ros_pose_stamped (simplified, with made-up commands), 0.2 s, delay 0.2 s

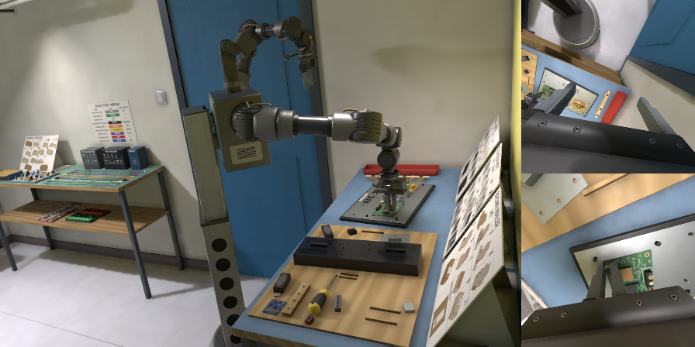R 553 -264 53, 0 0 -100, -70 72 0, 11. L 430 290 510, 0 0 -100, 44 90 0, 110. Base. Camera -96 -1688 738, 11 95 -30, 98 -16 -15
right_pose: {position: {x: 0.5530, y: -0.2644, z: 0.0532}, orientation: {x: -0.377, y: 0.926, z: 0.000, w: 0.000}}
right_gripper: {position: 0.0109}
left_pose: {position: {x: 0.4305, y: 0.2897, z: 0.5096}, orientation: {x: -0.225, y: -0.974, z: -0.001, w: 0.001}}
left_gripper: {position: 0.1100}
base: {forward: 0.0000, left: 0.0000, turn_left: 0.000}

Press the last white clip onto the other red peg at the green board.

right_pose: {position: {x: 0.5520, y: -0.2658, z: 0.0418}, orientation: {x: -0.376, y: 0.927, z: 0.000, w: -0.001}}
right_gripper: {position: 0.0000}
left_pose: {position: {x: 0.4303, y: 0.2892, z: 0.5097}, orientation: {x: -0.225, y: -0.974, z: -0.001, w: 0.001}}
